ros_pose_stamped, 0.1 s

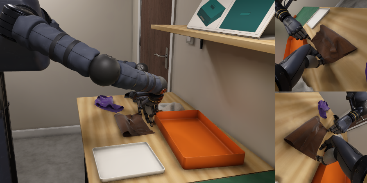R 554 -97 48, 13 -1 -99, -12 99 -2, 12, tips 15 27 125, 16 65 126, 6 43 74, -10 40 66, -22 39 60. L 549 86 31, 0 1 -100, 12 99 1, 0, tips 14 -44 125, 16 -57 126, 7 -45 63, -10 -43 56, -22 -42 51. Base. Camera 265 -1173 520, 20 94 -28, 98 -20 2
right_pose: {position: {x: 0.5541, y: -0.0974, z: 0.0482}, orientation: {x: -0.060, y: 0.996, z: -0.007, w: 0.066}}
right_gripper: {position: 0.0120}
right_thumb: {thumb_x: 0.0149, thumb_y: 0.0274, thumb_z: 0.1246}
right_index: {index_x: 0.0157, index_y: 0.0654, index_z: 0.1256}
right_middle: {middle_x: 0.0059, middle_y: 0.0433, middle_z: 0.0744}
right_ring: {ring_x: -0.0096, ring_y: 0.0402, ring_z: 0.0663}
right_little: {little_x: -0.0216, little_y: 0.0392, little_z: 0.0595}
left_pose: {position: {x: 0.5486, y: 0.0856, z: 0.0306}, orientation: {x: 0.062, y: 0.998, z: 0.007, w: 0.001}}
left_gripper: {position: 0.0000}
left_thumb: {thumb_x: 0.0137, thumb_y: -0.0437, thumb_z: 0.1249}
left_index: {index_x: 0.0156, index_y: -0.0574, index_z: 0.1265}
left_middle: {middle_x: 0.0068, middle_y: -0.0450, middle_z: 0.0629}
left_ring: {ring_x: -0.0097, ring_y: -0.0427, ring_z: 0.0559}
left_little: {little_x: -0.0218, little_y: -0.0415, little_z: 0.0508}
base: {forward: 0.0000, left: 0.0000, turn_left: 0.000}

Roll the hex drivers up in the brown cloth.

right_pose: {position: {x: 0.5546, y: -0.0964, z: 0.0475}, orientation: {x: -0.060, y: 0.996, z: -0.009, w: 0.069}}
right_gripper: {position: 0.0118}
right_thumb: {thumb_x: 0.0149, thumb_y: 0.0281, thumb_z: 0.1241}
right_index: {index_x: 0.0155, index_y: 0.0660, index_z: 0.1257}
right_middle: {middle_x: 0.0063, middle_y: 0.0432, middle_z: 0.0742}
right_ring: {ring_x: -0.0096, ring_y: 0.0402, ring_z: 0.0659}
right_little: {little_x: -0.0212, little_y: 0.0393, little_z: 0.0588}
left_pose: {position: {x: 0.5485, y: 0.0854, z: 0.0306}, orientation: {x: 0.062, y: 0.998, z: 0.007, w: 0.001}}
left_gripper: {position: 0.0003}
left_thumb: {thumb_x: 0.0177, thumb_y: -0.0661, thumb_z: 0.1159}
left_index: {index_x: 0.0206, index_y: -0.0337, index_z: 0.1165}
left_middle: {middle_x: 0.0068, middle_y: -0.0450, middle_z: 0.0628}
left_ring: {ring_x: -0.0098, ring_y: -0.0429, ring_z: 0.0558}
left_little: {little_x: -0.0213, little_y: -0.0411, little_z: 0.0514}
